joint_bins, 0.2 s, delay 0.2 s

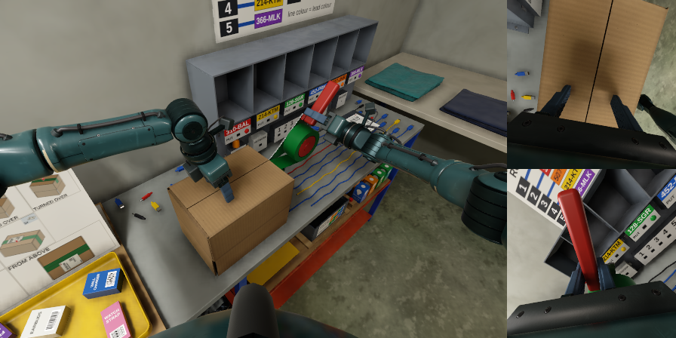R joints 67 25 -91 36 31 36 88, 747 -170 265, 76 65 0, 50 -59 -64, 22. L joints 77 30 -88 91 76 -74 11, 513 83 210, 14 -16 -98, -77 -64 0, 74. Torso joints 485. Base. Head 0 44. Camera 111 0 657, 72 0 -70, 0 -100 0

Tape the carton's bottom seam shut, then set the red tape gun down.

128 128 128 128 128 128 128 1 128 128 128 128 128 128 128 168 128 128 128 128 128 128
